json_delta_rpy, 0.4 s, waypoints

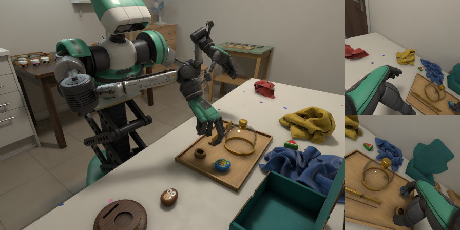R 660 -28 72, 1 -1 -100, 100 -6 1, 59, tips 15 10 125, 24 84 126, 6 84 125, -10 40 66, -21 39 60. L 522 256 206, 52 -57 -64, -62 -76 18, 96, tips 15 12 123, 21 -106 124, 4 -106 125, -13 -107 122, -28 -104 102. Base. Camera 1000 -544 469, -62 63 -46, 71 70 0

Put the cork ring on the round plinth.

{"right": {"position": {"x": -3.3, "y": -31.5, "z": 6.7}, "rotation": {"roll": -0.3, "pitch": 0.0, "yaw": 27.0}, "thumb": {"thumb_x": 0.0, "thumb_y": 0.5, "thumb_z": 0.0}, "index": {"index_x": 0.0, "index_y": -0.5, "index_z": 0.0}, "middle": {"middle_x": 0.1, "middle_y": 0.3, "middle_z": 0.0}, "ring": {"ring_x": -0.1, "ring_y": 0.3, "ring_z": -0.1}, "little": {"little_x": 0.2, "little_y": 0.0, "little_z": 0.1}}, "left": {"position": {"x": -0.1, "y": -0.1, "z": 0.1}}}
